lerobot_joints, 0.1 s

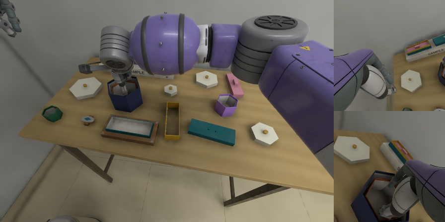R joints 115 10 -95 85 -128 71 -107, 588 78 928, 0 0 -100, 99 16 0, 30, tips 15 16 125, 15 77 126, 6 44 74, -10 40 66. L joints 134 59 -79 99 78 -85 40, 560 268 1152, 0 0 -100, -100 0 0, 0, tips 15 -36 124, 16 -57 125, 6 -44 74, -10 -40 66. Torso joints 409. Base. Camera 169 -12 1283, 62 -10 -78, -16 -99 0
{"right_j1.pos": 114.8, "right_j2.pos": 10.5, "right_j3.pos": -94.7, "right_j4.pos": 84.5, "right_j5.pos": -128.1, "right_j6.pos": 70.8, "right_j7.pos": -106.9, "right_grip.pos": 31, "right_thumb_x.pos": 15.3, "right_thumb_y.pos": 15.6, "right_thumb_z.pos": 124.8, "right_index_x.pos": 14.9, "right_index_y.pos": 77.4, "right_index_z.pos": 125.6, "right_middle_x.pos": 6.0, "right_middle_y.pos": 43.8, "right_middle_z.pos": 73.9, "right_ring_x.pos": -9.7, "right_ring_y.pos": 40.2, "right_ring_z.pos": 65.7, "left_j1.pos": 133.9, "left_j2.pos": 58.9, "left_j3.pos": -78.5, "left_j4.pos": 99.3, "left_j5.pos": 78.3, "left_j6.pos": -85.2, "left_j7.pos": 39.9, "left_grip.pos": 0, "left_thumb_x.pos": 14.8, "left_thumb_y.pos": -36.2, "left_thumb_z.pos": 124.1, "left_index_x.pos": 16.4, "left_index_y.pos": -56.9, "left_index_z.pos": 125.0, "left_middle_x.pos": 6.1, "left_middle_y.pos": -43.7, "left_middle_z.pos": 74.3, "left_ring_x.pos": -10.0, "left_ring_y.pos": -40.2, "left_ring_z.pos": 65.6, "t1.pos": 409.0, "forward.pos": 0.0, "left.pos": 0.0, "turn_left.pos": 0.0}

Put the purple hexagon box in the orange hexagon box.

{"right_j1.pos": 114.8, "right_j2.pos": 10.5, "right_j3.pos": -94.7, "right_j4.pos": 84.5, "right_j5.pos": -128.2, "right_j6.pos": 70.8, "right_j7.pos": -106.9, "right_grip.pos": 19, "right_thumb_x.pos": 15.3, "right_thumb_y.pos": 24.4, "right_thumb_z.pos": 124.8, "right_index_x.pos": 14.9, "right_index_y.pos": 68.8, "right_index_z.pos": 125.6, "right_middle_x.pos": 6.0, "right_middle_y.pos": 43.8, "right_middle_z.pos": 74.4, "right_ring_x.pos": -9.6, "right_ring_y.pos": 40.2, "right_ring_z.pos": 65.8, "left_j1.pos": 133.9, "left_j2.pos": 58.9, "left_j3.pos": -78.5, "left_j4.pos": 99.3, "left_j5.pos": 78.3, "left_j6.pos": -85.2, "left_j7.pos": 39.9, "left_grip.pos": 0, "left_thumb_x.pos": 15.0, "left_thumb_y.pos": -36.5, "left_thumb_z.pos": 123.9, "left_index_x.pos": 16.3, "left_index_y.pos": -57.3, "left_index_z.pos": 125.1, "left_middle_x.pos": 6.1, "left_middle_y.pos": -43.7, "left_middle_z.pos": 74.3, "left_ring_x.pos": -10.1, "left_ring_y.pos": -40.2, "left_ring_z.pos": 65.7, "t1.pos": 409.1, "forward.pos": 0.0, "left.pos": 0.0, "turn_left.pos": 0.0}
